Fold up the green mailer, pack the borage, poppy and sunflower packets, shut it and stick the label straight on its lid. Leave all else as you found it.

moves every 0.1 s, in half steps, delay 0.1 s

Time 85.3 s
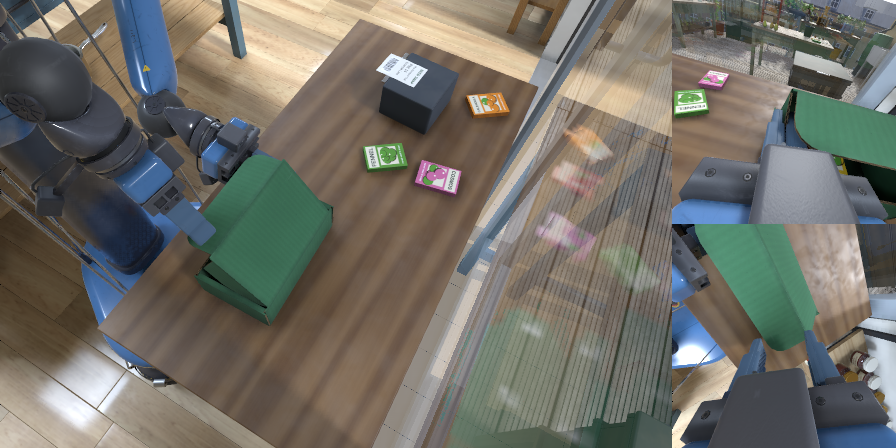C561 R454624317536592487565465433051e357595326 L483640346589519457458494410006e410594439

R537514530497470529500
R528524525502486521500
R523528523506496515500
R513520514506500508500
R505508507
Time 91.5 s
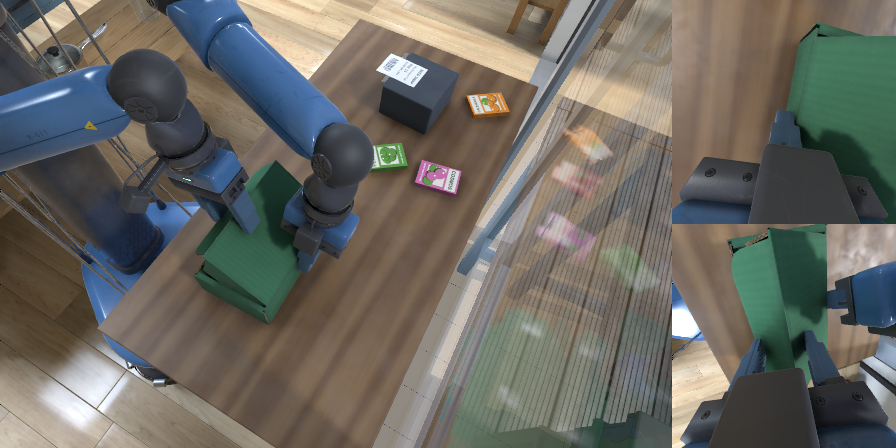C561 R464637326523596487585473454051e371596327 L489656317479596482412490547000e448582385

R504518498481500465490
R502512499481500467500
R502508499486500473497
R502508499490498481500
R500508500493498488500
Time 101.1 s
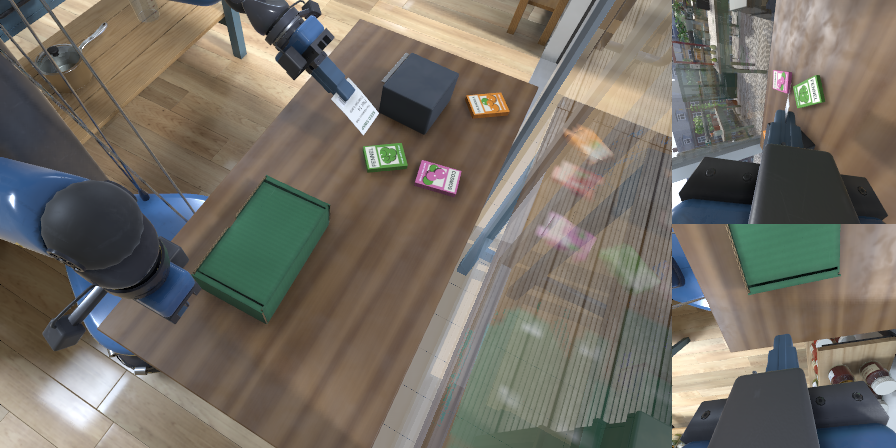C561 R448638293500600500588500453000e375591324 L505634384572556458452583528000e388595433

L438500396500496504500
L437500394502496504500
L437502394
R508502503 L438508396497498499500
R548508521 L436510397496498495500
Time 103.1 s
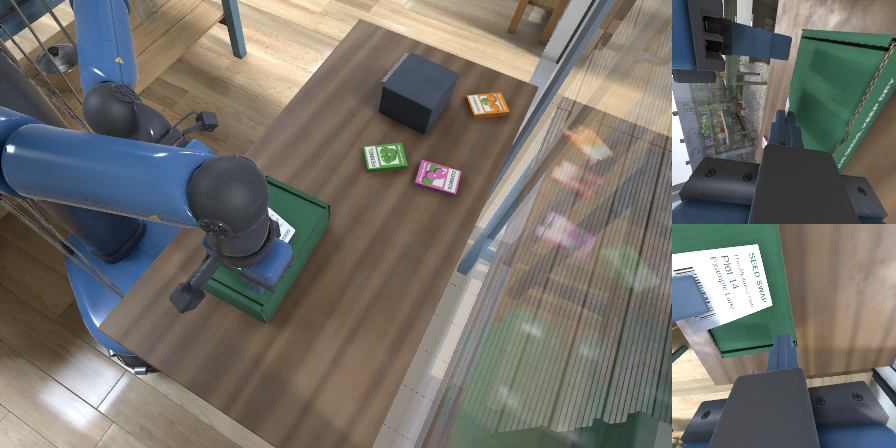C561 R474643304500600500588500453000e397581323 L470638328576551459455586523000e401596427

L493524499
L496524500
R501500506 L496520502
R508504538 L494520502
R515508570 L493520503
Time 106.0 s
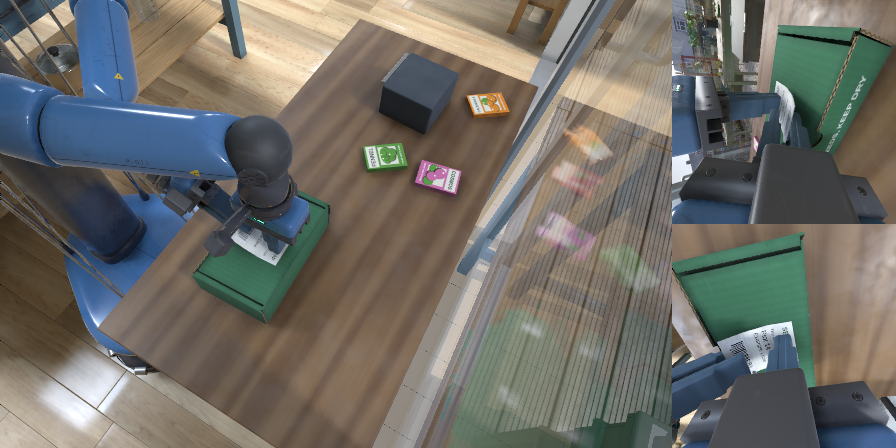C561 R478650323500600500588500453000e400580330 L468646328576551459455586523013e401596426

hold
hold
L493500520
L488498542500498500505
L493492560501496506500
R498506501 L504486570499494513519
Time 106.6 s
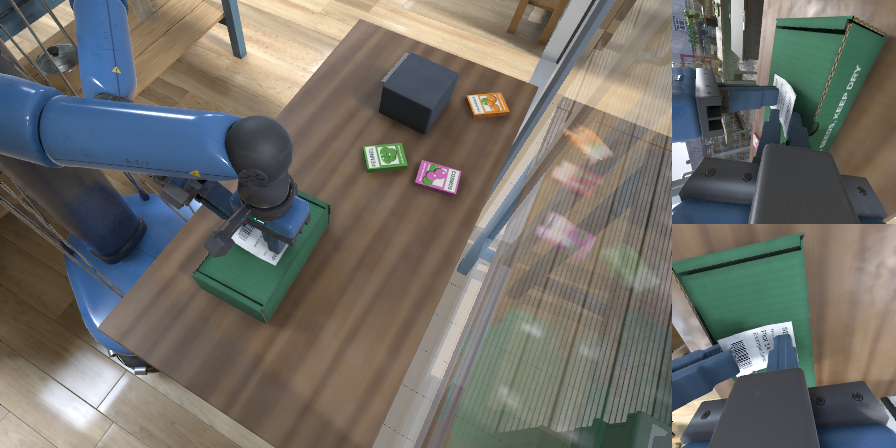C561 R478650323500600500588500453000e400580330 L466646333576551460455586523013e400596431

R494496502 L522480586498488525500
R485486506 L537474602499484533530
R473488514 L541468606499482538500
R464500518 L539466605499482538515
R473510514 L537466606499480538500
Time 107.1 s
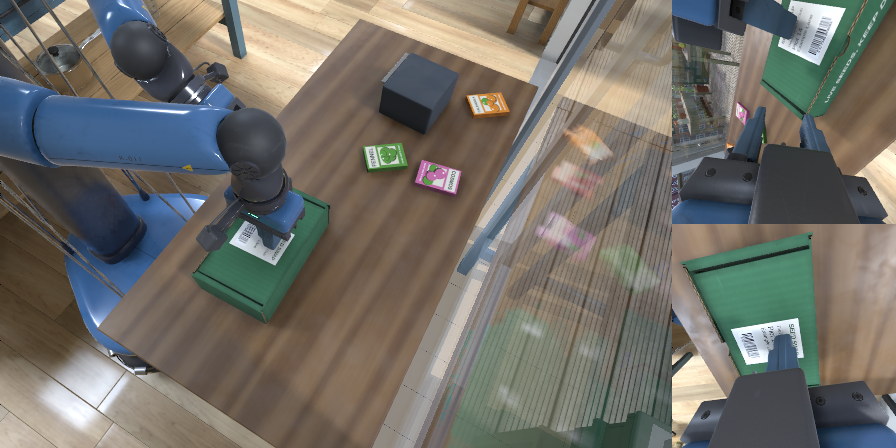C561 R475648325500600500588500453000e396582331 L472640357565568467432572516046e391594444

R491516504 L534470599498482536500
R500514500 L523482558499490522500
R502510499 L510496519501496508500
hold
R500508500
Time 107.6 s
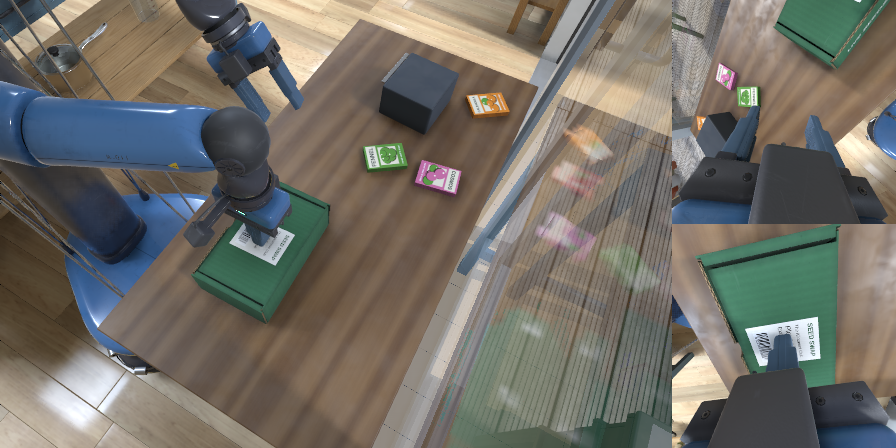C561 R472650326500600500588500453000e393584332 L478633377550582472416553506060e385594440

R494496502
R487486506 L504500498
R475488513
R465498519
R473510514
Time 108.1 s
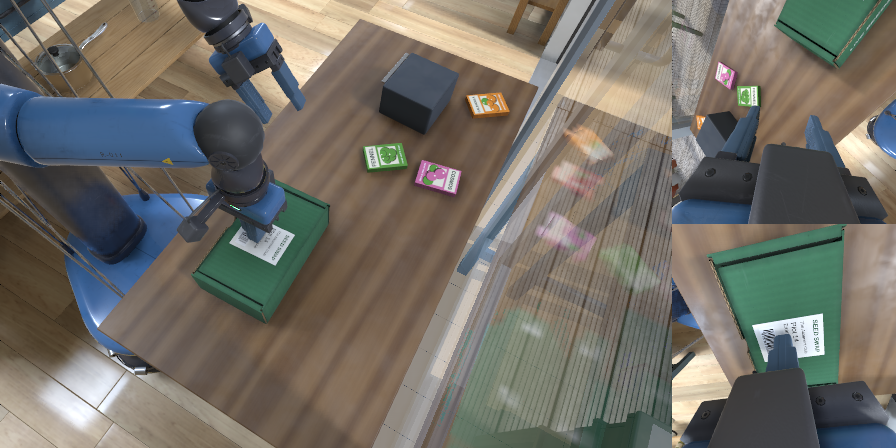C561 R469649328500600500588500453000e389586332 L479633377550582473415553506060e386594440

R489516505
R500514500
R502510499
hold
hold
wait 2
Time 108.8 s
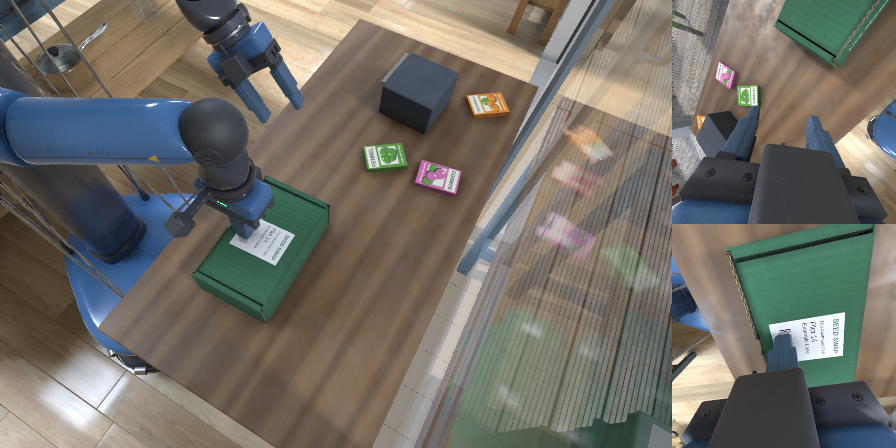C561 R465651330500600500588500453000e386588333 L479633377550582473416553506060e386594440

hold
L504502498
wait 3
R491466484498504496510
R478430464497508493524
R458434437497516488500
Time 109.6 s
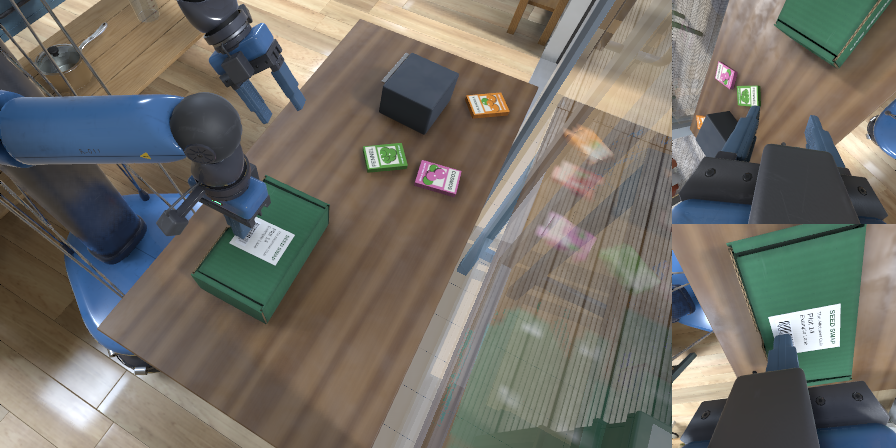C561 R465648328501600499588499452000e384588333 L479634377550582473415553506060e386594440

R440458415496524485540 L498498501
R431470404494528481540
R430472402494528481540
R432474403492526482537
R439476409492524482500
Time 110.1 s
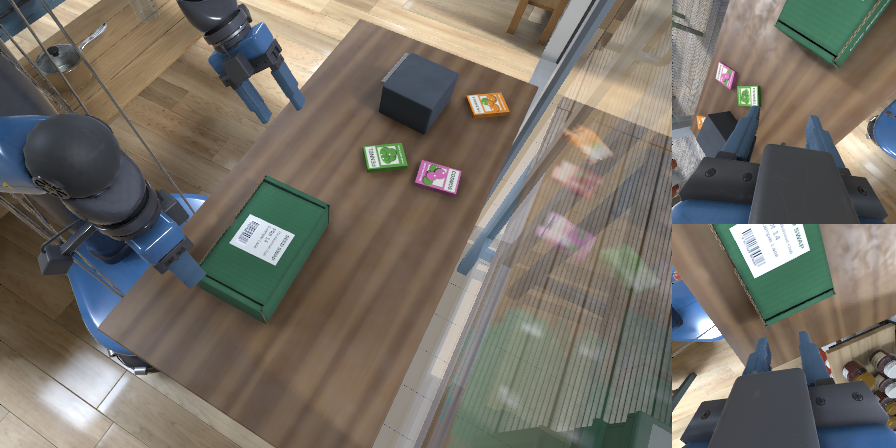C561 R447635304517598493572483433045e365594330 L479633377550582473416553506060e386594440

R463484444495516489500
R488494481
hold
R500500500
hold
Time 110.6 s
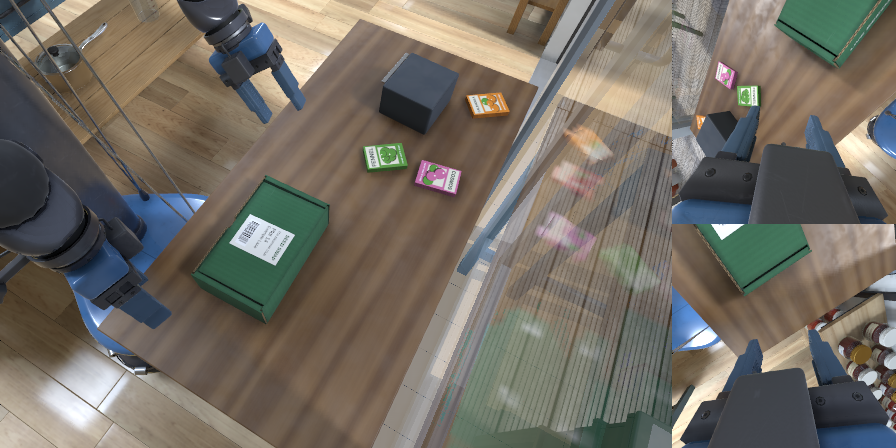C561 R441632294523597488565476428060e356595331 L479634377550582473415553506060e386594440

hold
hold
R500500500
hold
hold
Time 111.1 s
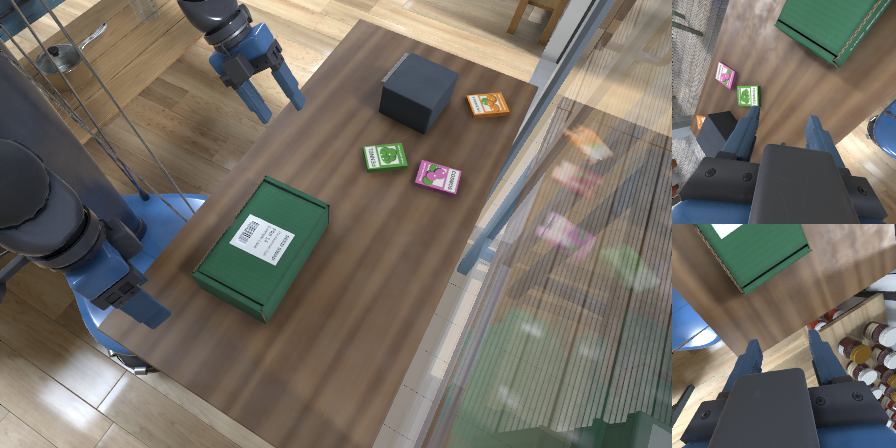C561 R441632294523597488565476428060e356595331 L479633377550582473415553506060e386594440

hold
hold
hold
hold
hold
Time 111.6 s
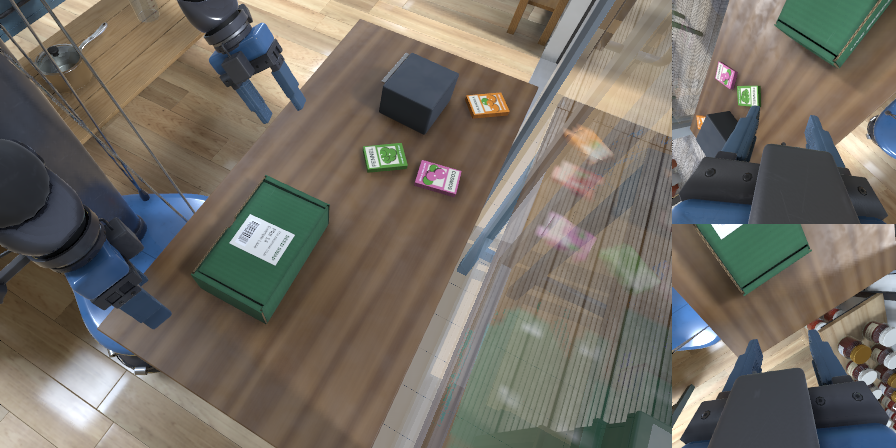C561 R441632294523597488565476428060e356595331 L479634377550582473415553506060e386594440

done
